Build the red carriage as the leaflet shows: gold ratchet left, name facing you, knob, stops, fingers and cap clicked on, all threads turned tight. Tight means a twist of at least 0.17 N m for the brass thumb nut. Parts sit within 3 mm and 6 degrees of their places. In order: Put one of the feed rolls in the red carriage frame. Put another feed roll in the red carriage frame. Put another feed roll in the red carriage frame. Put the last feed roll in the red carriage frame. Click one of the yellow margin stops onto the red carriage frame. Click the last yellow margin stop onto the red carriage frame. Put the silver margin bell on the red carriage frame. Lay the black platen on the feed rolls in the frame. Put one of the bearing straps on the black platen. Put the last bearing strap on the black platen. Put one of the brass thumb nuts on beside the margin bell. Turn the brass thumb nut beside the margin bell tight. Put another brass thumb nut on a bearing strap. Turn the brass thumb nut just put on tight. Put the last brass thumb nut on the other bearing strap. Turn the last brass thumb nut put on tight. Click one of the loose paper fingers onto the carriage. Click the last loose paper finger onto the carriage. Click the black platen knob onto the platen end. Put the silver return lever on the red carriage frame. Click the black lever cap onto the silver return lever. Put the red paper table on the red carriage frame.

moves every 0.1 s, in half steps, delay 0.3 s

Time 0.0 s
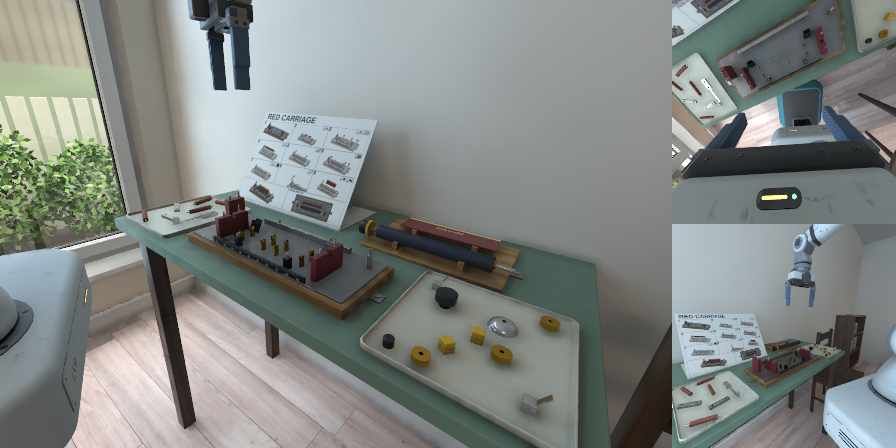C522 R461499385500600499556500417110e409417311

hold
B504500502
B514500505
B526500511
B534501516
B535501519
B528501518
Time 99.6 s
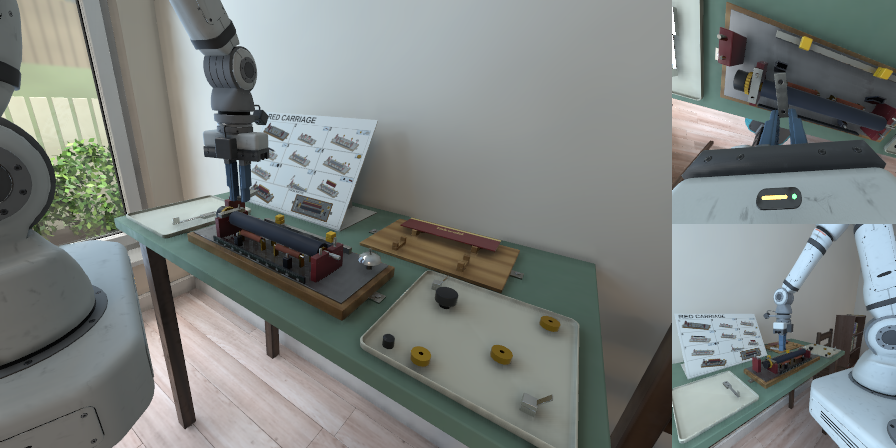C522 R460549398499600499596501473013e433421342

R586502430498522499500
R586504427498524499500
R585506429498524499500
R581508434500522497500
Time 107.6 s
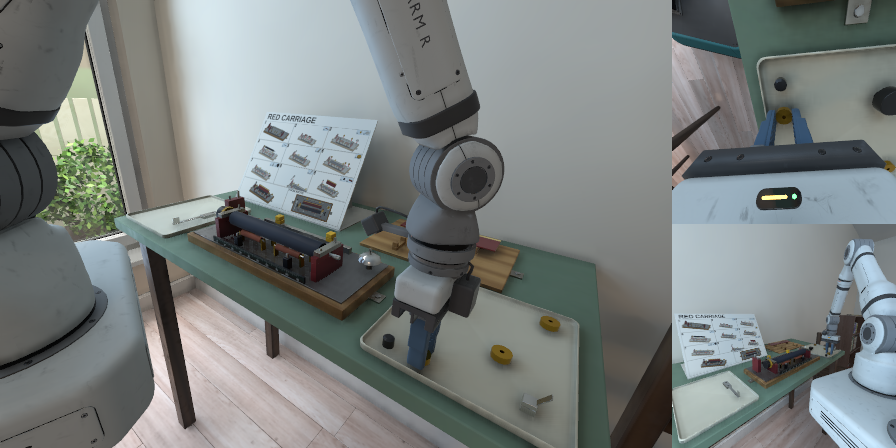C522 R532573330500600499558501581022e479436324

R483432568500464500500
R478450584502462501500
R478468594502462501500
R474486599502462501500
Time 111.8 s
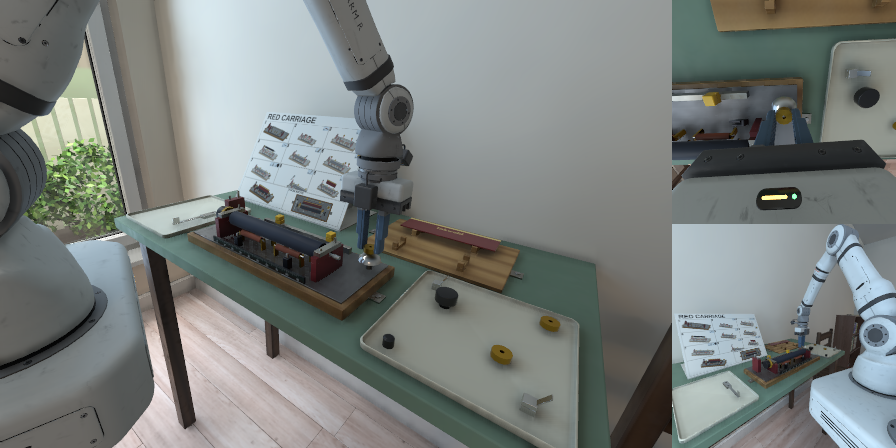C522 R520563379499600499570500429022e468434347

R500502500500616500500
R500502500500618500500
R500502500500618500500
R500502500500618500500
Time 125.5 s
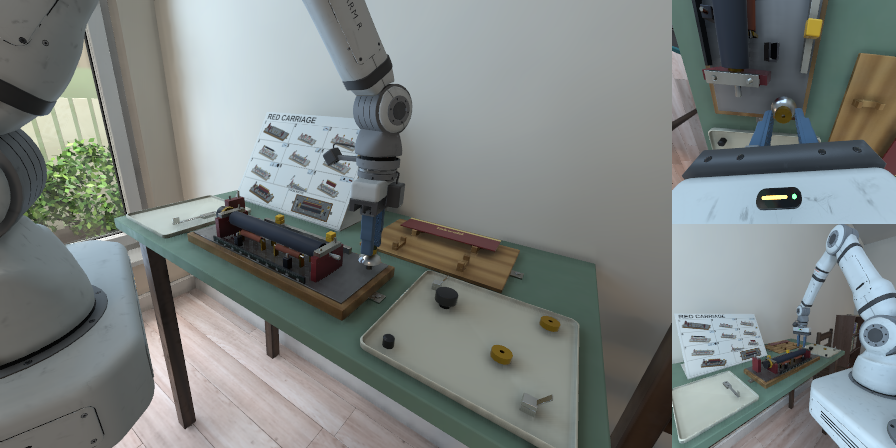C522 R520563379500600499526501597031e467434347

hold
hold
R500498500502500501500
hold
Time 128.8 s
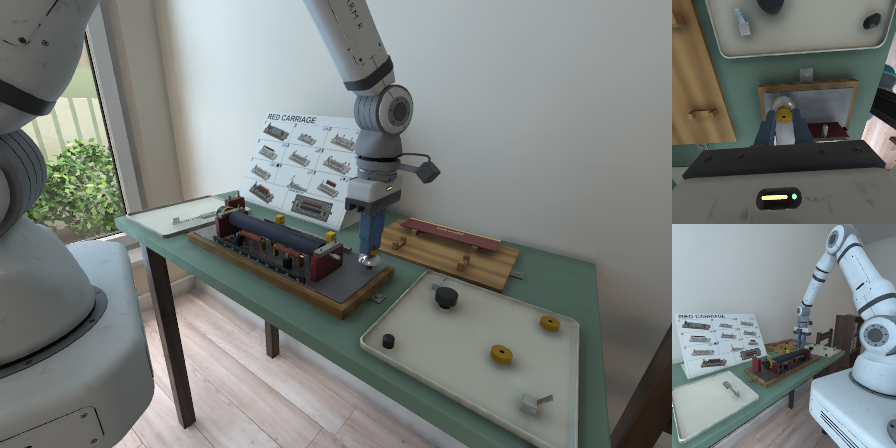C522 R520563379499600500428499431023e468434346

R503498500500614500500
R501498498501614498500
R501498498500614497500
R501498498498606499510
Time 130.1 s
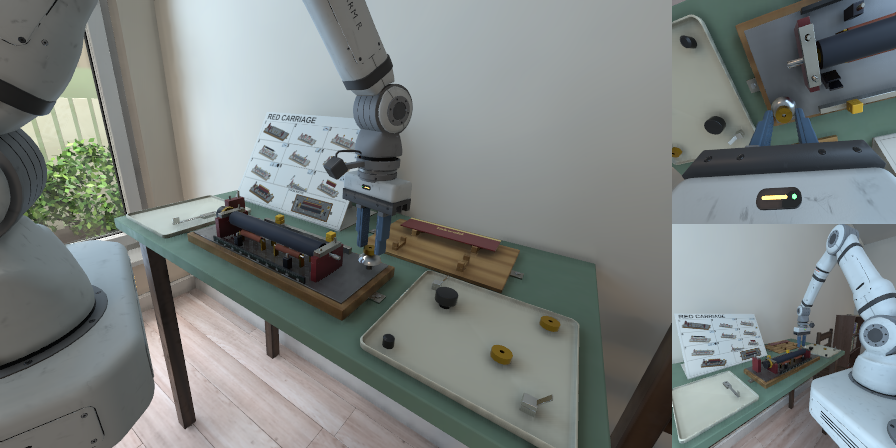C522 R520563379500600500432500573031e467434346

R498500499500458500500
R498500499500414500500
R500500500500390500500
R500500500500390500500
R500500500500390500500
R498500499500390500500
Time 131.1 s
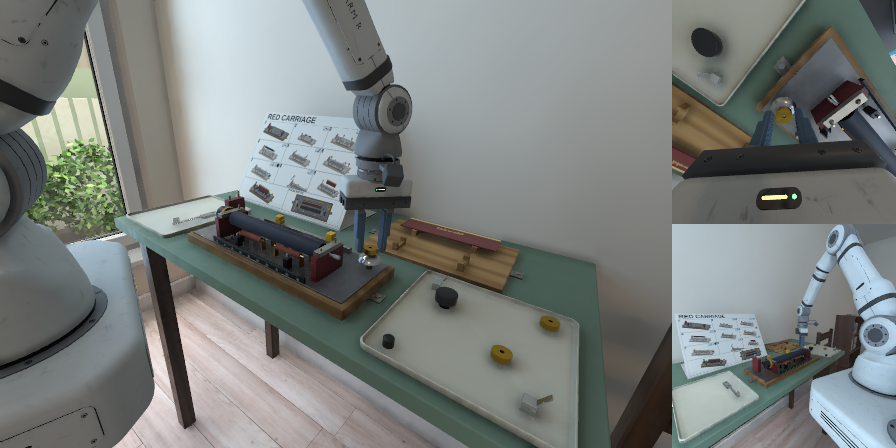C522 R520563379500600500408500460031e467434346

R498500499500388500500
R500498500499388502500
R500498500499390502500
R500500500500390500500
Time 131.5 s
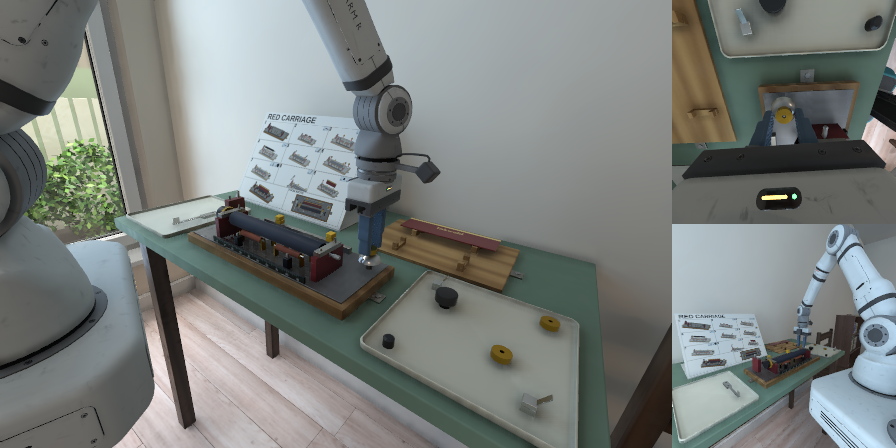C522 R520563379500600500461500408031e467434346

R500500500502390501500
R501500498500396500482
R501500498500432500500
R500500500500472500500
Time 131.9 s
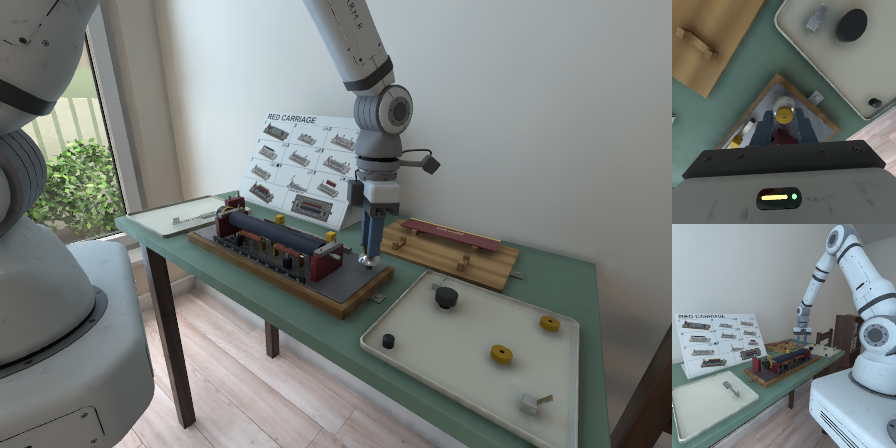C522 R520563379499600500536500407031e468434346

hold
R500498500500500500500
hold
hold
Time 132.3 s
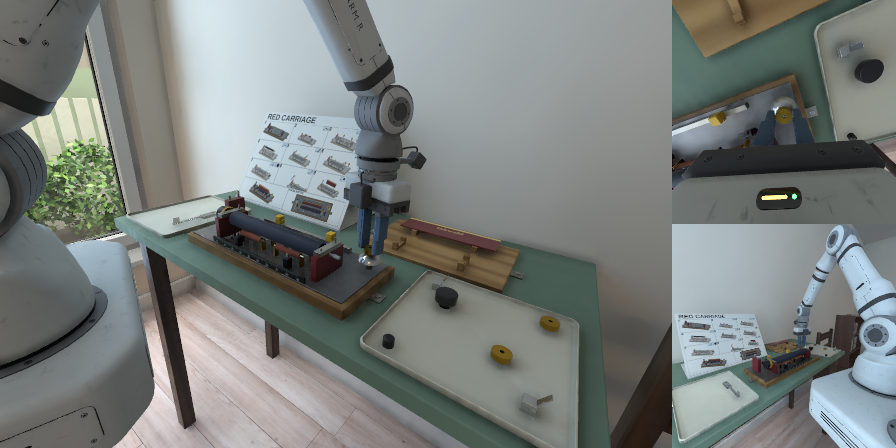C522 R520563379499600499562500422024e468434347

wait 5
R500498500500540500500
R500498500500582500500
R500498500500604500500
R500498500500606500500
R500498500500606500500
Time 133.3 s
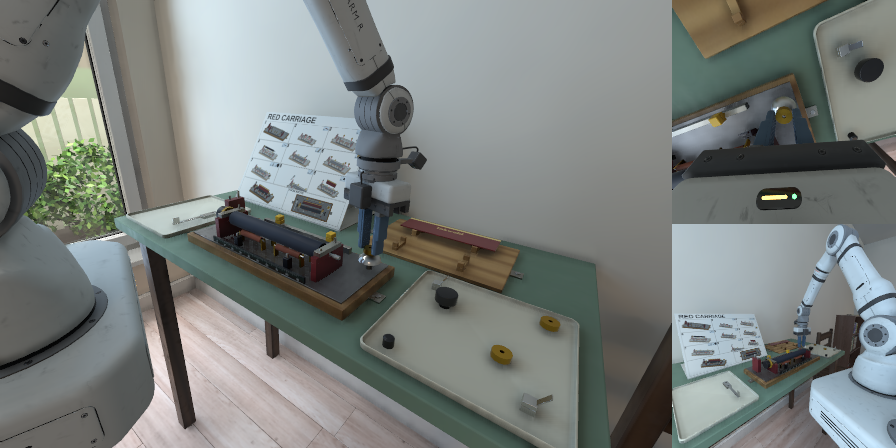C522 R520563379499600500548500412024e468434346

R500498500500606500500
R500498500500606500500
R500496500500606500500
R502496501500606500500
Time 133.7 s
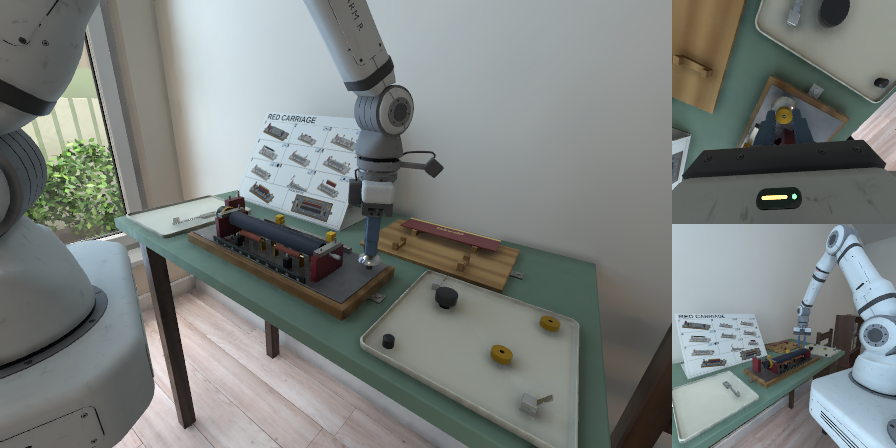C522 R520563379499600500477500403024e468434346

R502496501500606500500
R502498501500606500500
R502498501500606500500
R502498501500606500500
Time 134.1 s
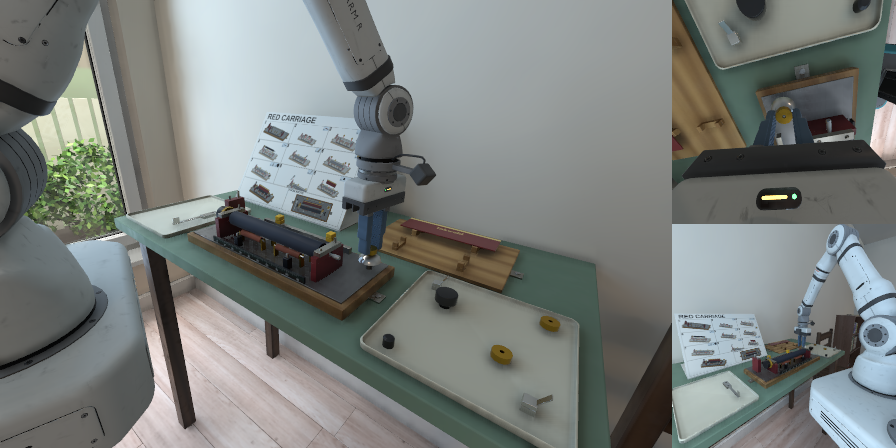C522 R520563379499600500413499450024e468434346

R502498501498600499500
R502498501498568499500
hold
hold
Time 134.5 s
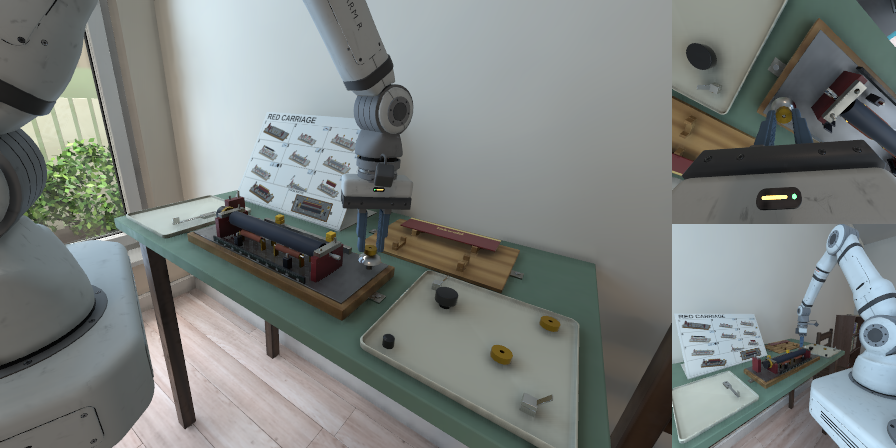C522 R520563379499600500401499511023e468434346

R501498498501502498500
hold
hold
R501498498500526500500
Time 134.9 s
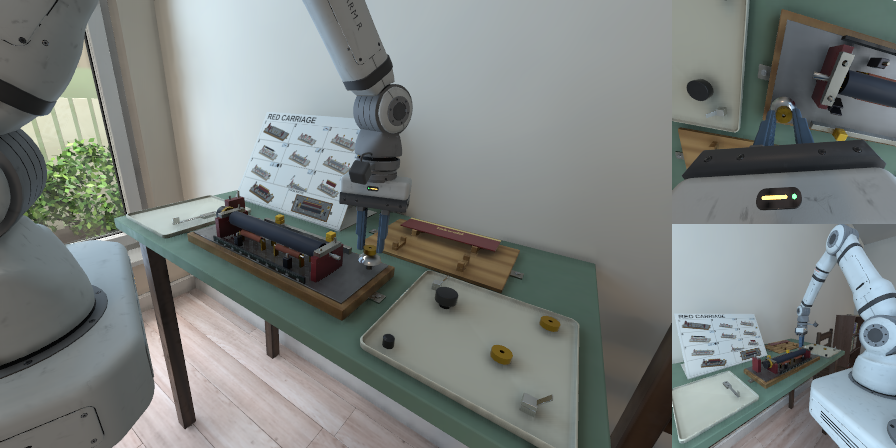C522 R520563379500600500405500531024e467434346

R501498498500546500500
R500498500500540500500
hold
hold
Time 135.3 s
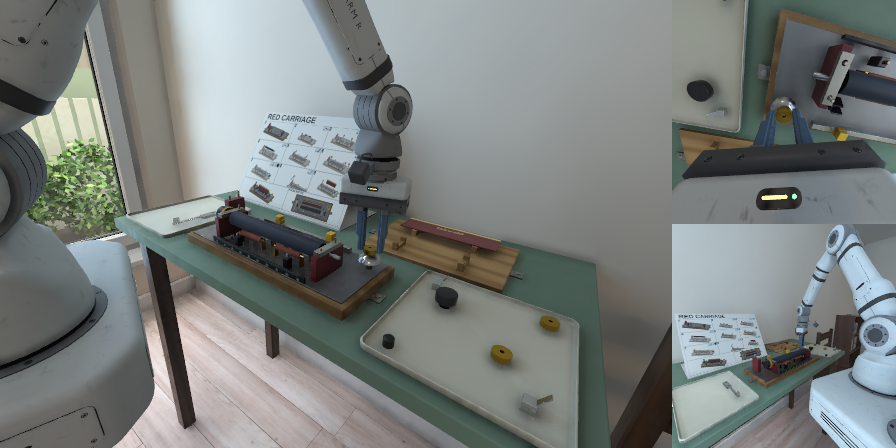C522 R520563379500600500409500540024e467434346

hold
R500500500500526500500
R500500500500546500500
R501500498500538500500
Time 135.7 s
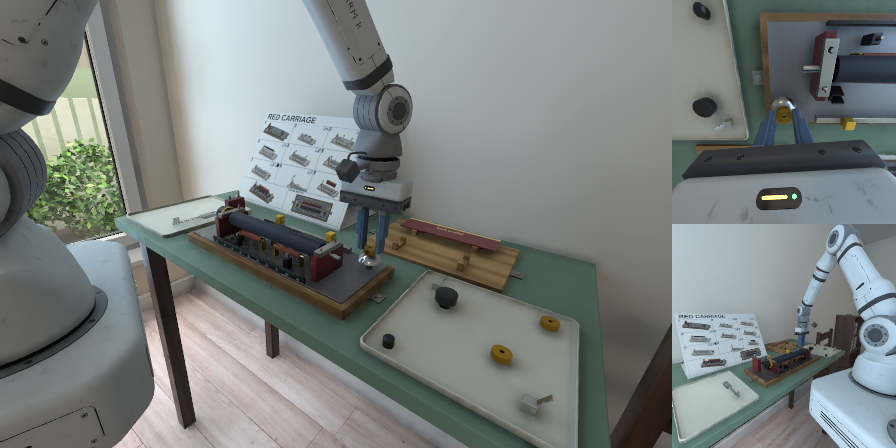C522 R520563379500600500414500551024e467433346

hold
hold
hold
R500500500500500500510
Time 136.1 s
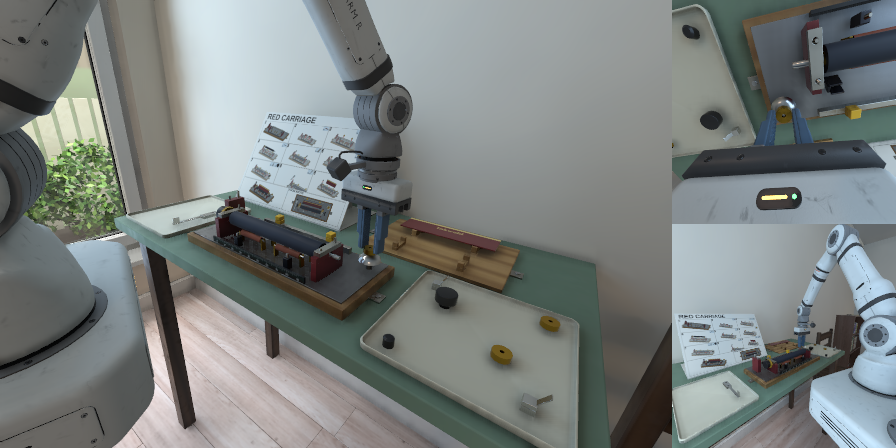C522 R520563379500600500427500569023e467434346

R500500500500500500509
hold
hold
hold
hold
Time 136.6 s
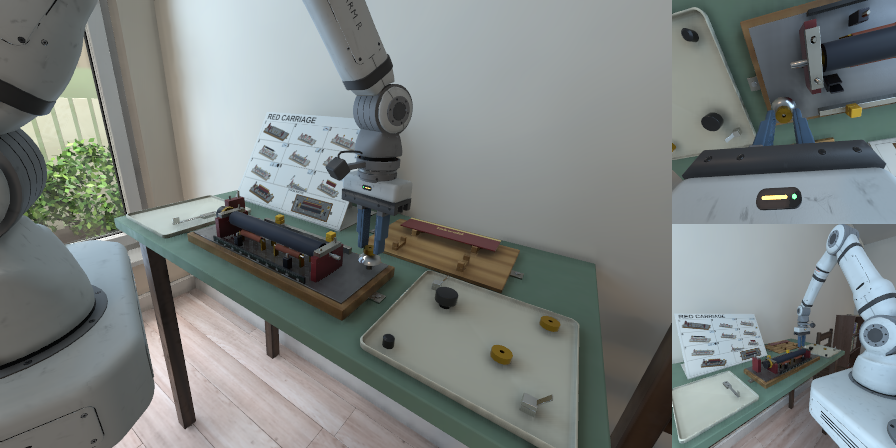C522 R520563379500600500427500569031e467434346

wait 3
R501484498500498500500
R505470494500492500500
R518466476500474500500
R536476457500452500503
R548488441500436500500
R553492435500428500504
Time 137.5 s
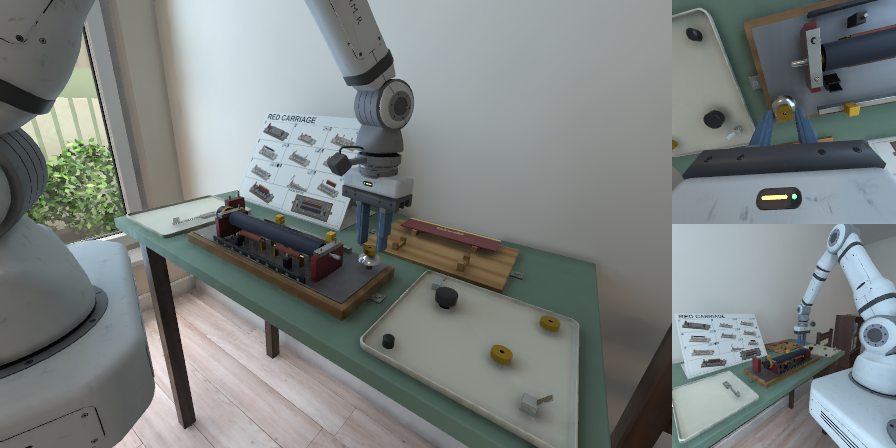C522 R521559378500600500425500566031e466432344

R555496431500426500500
R558498431498424499500
R558500431498424499500
R556498430500424500500
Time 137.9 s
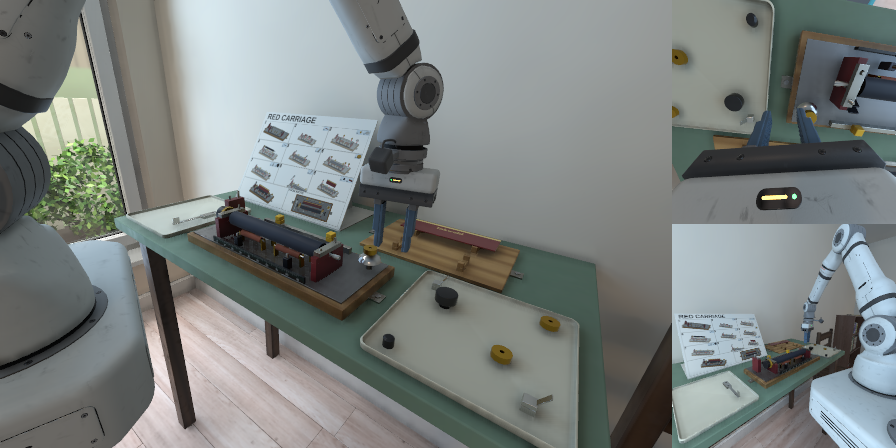C522 R530556366499600501404499527035e470432338

R556502430500424500500
R558506428500422500503
R556512430500422500500
R556520430500422500500
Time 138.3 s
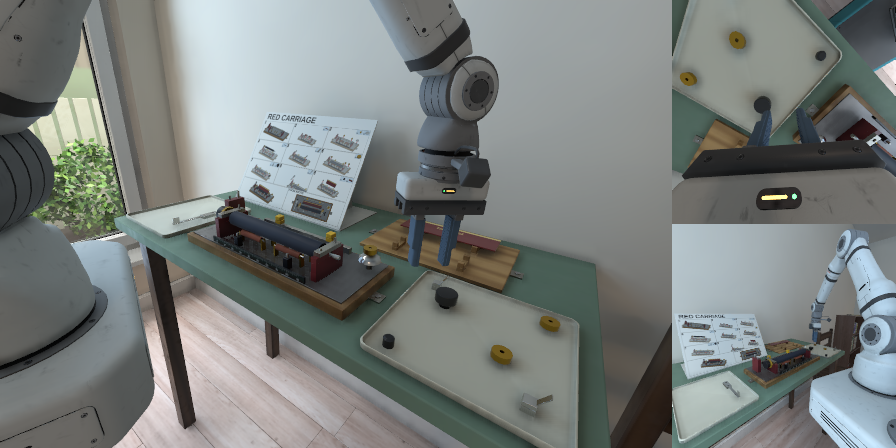C522 R542556352499600501403499476035e476435332

R554534436498422499500
R548546444498424499500
R531548463500436500500
R515542481500454500500
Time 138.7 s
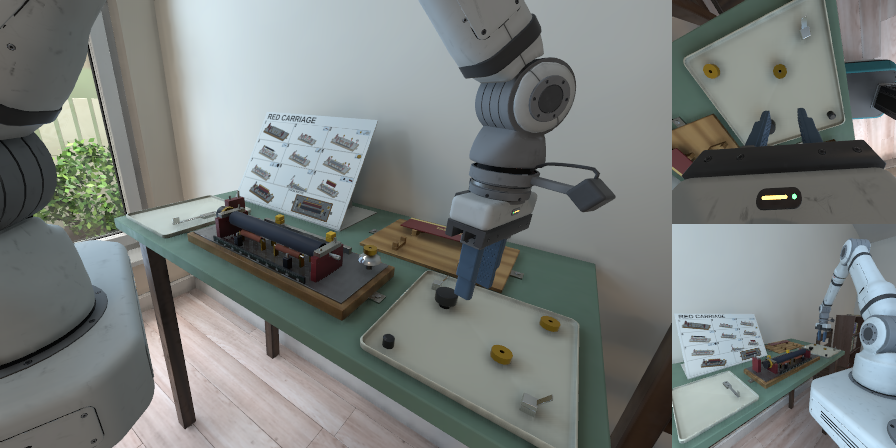C522 R553559338499600501429500429038e485441326

R503526492500476497500
hold
R500500500500498500500
hold
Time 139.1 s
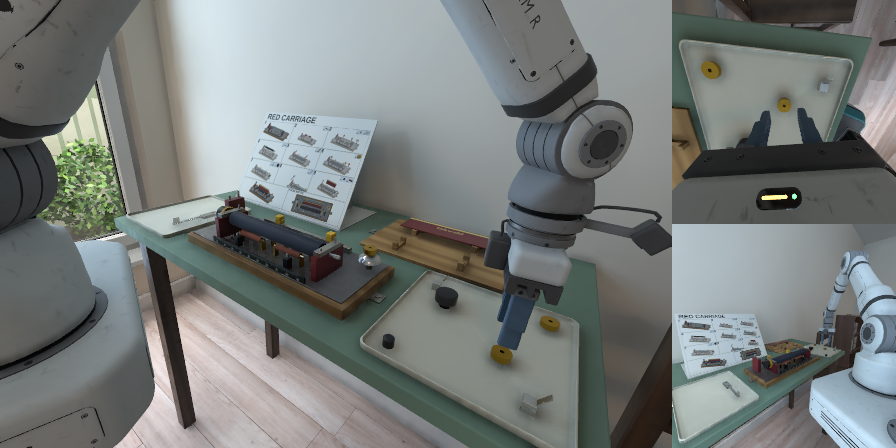C522 R558568331498600500462500407038e491446324

hold
hold
R499512502
R499526502
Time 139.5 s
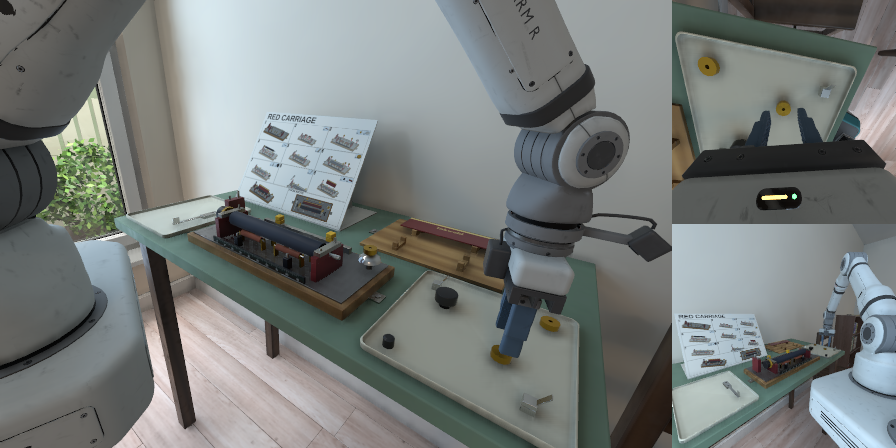C522 R558569331499600500464500407038e491446324

R499534502
R500528500
R500516500
R500506500
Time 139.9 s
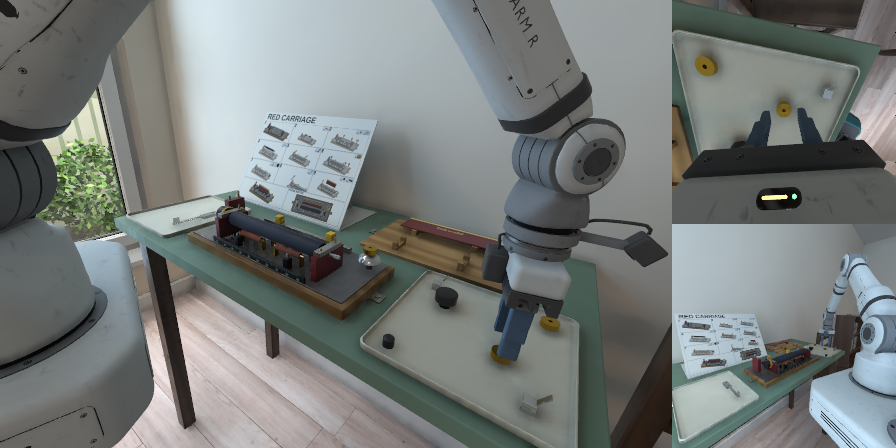C522 R558572332499600500464500407038e493448325

hold
R498500499500500500462
hold
R500498500
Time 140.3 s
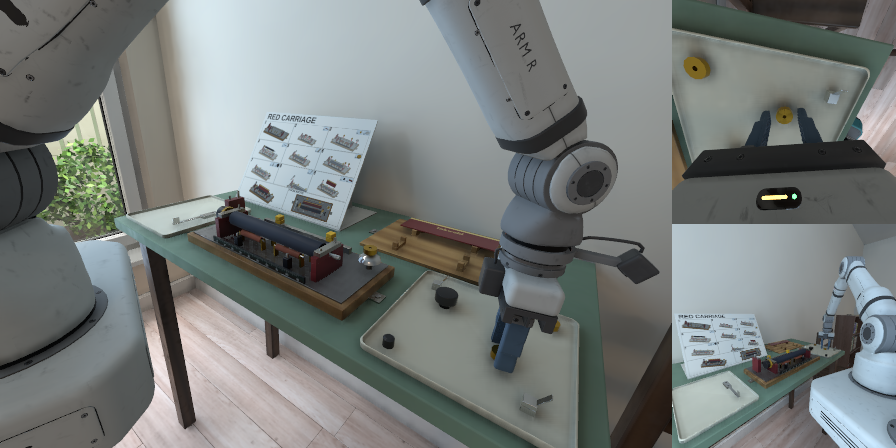C522 R558575332499600500464500407038e494450325

hold
hold
hold
hold
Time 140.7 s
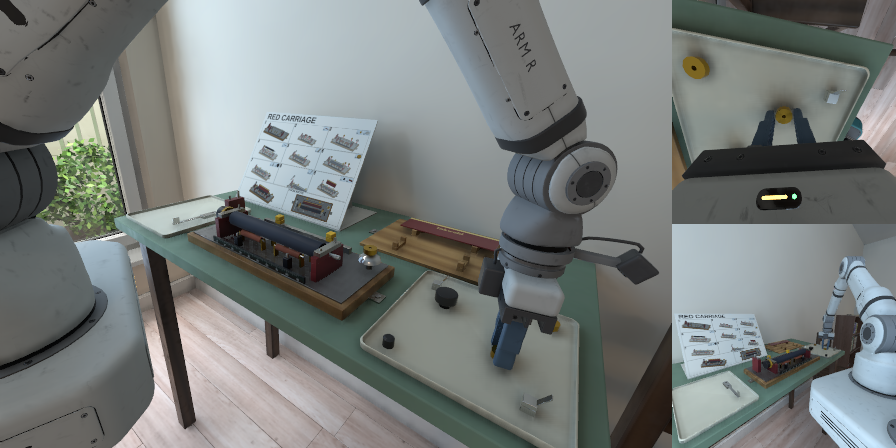C522 R558575332499600500464500407024e494449325

hold
R500482500500494500500
R499462502500484500500
R495440504501458498500
R488430509500432500500
R479426517500416500500
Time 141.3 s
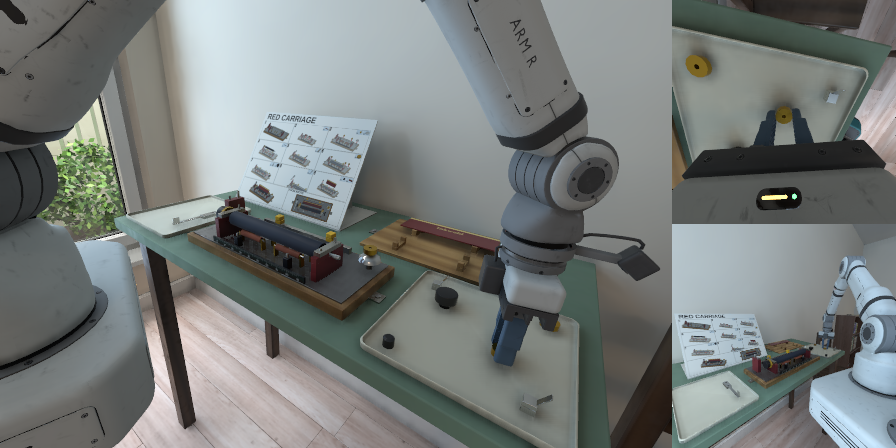C522 R558572332499600500468500405023e492448325

R468430526500414500500
R459440534500414500500
R451450541499412502500
R446462547499412502500
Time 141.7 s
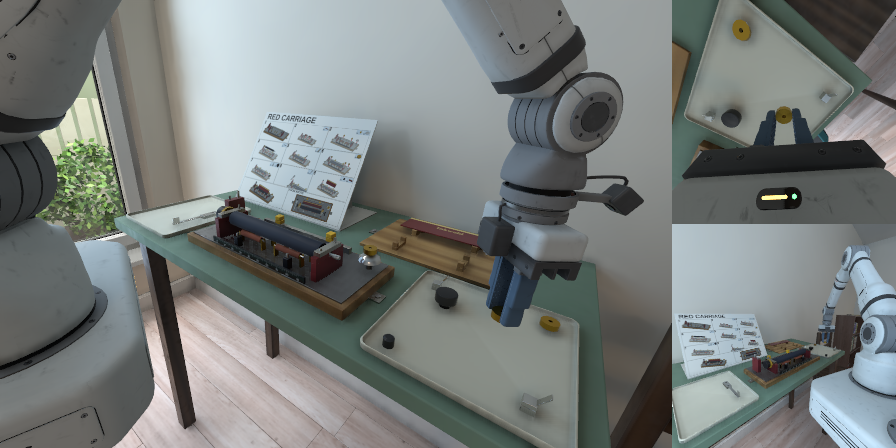C522 R555558335499600500520500402023e483440326

R442472549500412500500
R439480549502412501500
R437486550502412501500
R437492552500414500500
